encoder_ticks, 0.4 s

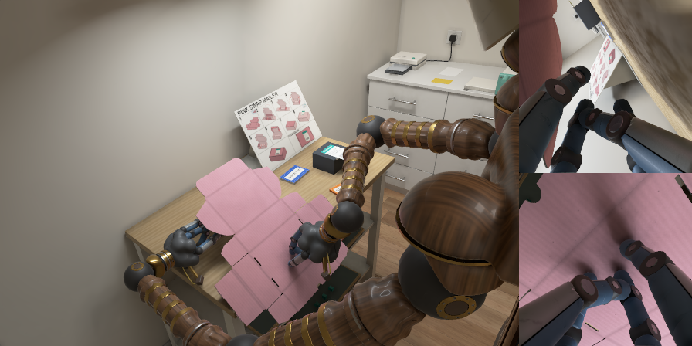R joints 20 76 -107 132 38 -101 112, 521 43 815, 55 0 -84, 84 0 55, 0, tips 0 24 160, 31 5 189, -1 28 187, -32 4 189. L joints 39 47 -50 59 116 -86 -74, 794 160 865, 3 -99 -14, -22 13 -97, 0, tips 0 -27 161, 32 -6 189, -1 -36 190, -32 -4 189. Torso joints 230. Base. Camera -8 702 1683, 60 -59 -54, -74 -67 -10
2273,2913,832,3548,2475,903,3325,0,0,24,160,31,5,189,-1,28,187,-32,4,189,2492,2580,1476,2723,3369,1068,1201,0,0,-27,161,32,-6,189,-1,-36,190,-32,-4,189,230,0,0,2048

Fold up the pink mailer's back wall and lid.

2303,2904,901,3501,2614,947,3240,0,0,25,160,35,4,190,-1,17,183,-33,4,189,2492,2581,1476,2722,3369,1068,1201,0,0,-28,160,32,-5,190,-1,-33,190,-32,-3,189,229,0,0,2048
